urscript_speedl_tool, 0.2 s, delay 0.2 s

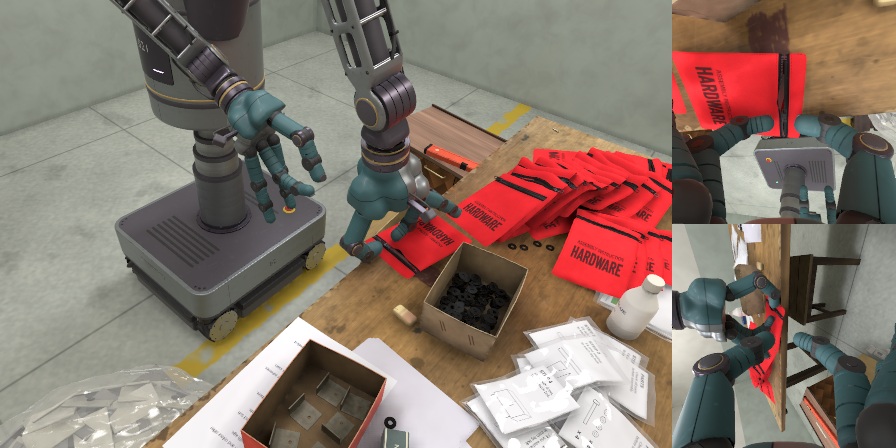R -26 603 851, 69 47 -55, -36 88 29, 29, tips 0 -30 232, 37 164 207, 0 28 235, -37 164 206. L 143 680 735, 14 98 11, -79 17 -59, 29, tips 0 30 208, 37 -164 207, 0 -27 210, -37 -164 207. Camera 691, 3 65 76, 100 -5 0

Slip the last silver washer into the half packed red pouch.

speedl(in_tool([0.000, 0.000, 0.000, 0.00, 0.00, 0.00]), a=5) # right
rq_move(218) # right
set_thumb([0.000, 0.000, 0.000]) # right
set_index([0.000, 0.000, 0.000]) # right
set_middle([0.000, 0.000, 0.000]) # right
set_ring([0.000, 0.000, 0.000]) # right
speedl(in_tool([0.005, -0.022, -0.071, 0.00, 0.05, 0.03]), a=5) # left
rq_move(218) # left
set_thumb([0.000, 0.000, 0.000]) # left
set_index([0.000, 0.000, 0.000]) # left
set_middle([0.000, 0.000, 0.000]) # left
set_ring([0.000, 0.000, 0.000]) # left
